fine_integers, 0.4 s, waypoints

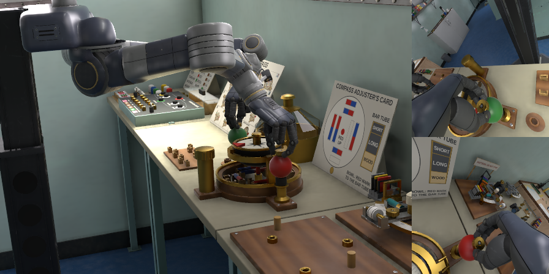R 501 -253 148, 0 0 -100, 60 -80 0, 18, tips 11 30 124, 24 62 125, 6 64 125, -10 41 58, -21 40 53. L 495 62 148, 0 -1 -100, 72 70 -1, 18, tips 17 -30 124, 24 -63 126, 6 -63 125, -9 -41 58, -21 -41 53. Base. Camera -53 -1599 588, 25 93 -26, 96 -28 -6
50055,-25277,14789,29826,9853,-35,1789,1142,2991,12388,2414,6200,12513,601,6360,12526,-952,4096,5777,-2126,3989,5294,49534,6236,14776,12201,28925,-114,1817,1750,-2977,12384,2411,-6306,12557,617,-6282,12458,-948,-4105,5751,-2138,-4061,5267,0,0,0

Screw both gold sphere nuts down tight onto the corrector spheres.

49852,-25411,14902,30673,6667,-7,329,1883,5888,11296,2189,4807,12019,524,4874,11935,-1053,4213,5633,-2122,4078,5200,49464,6398,14904,15301,27432,-135,291,1658,-5787,11282,2107,-4694,11952,543,-5083,11921,-1048,-4191,5676,-2136,-4151,5086,2,-1,0
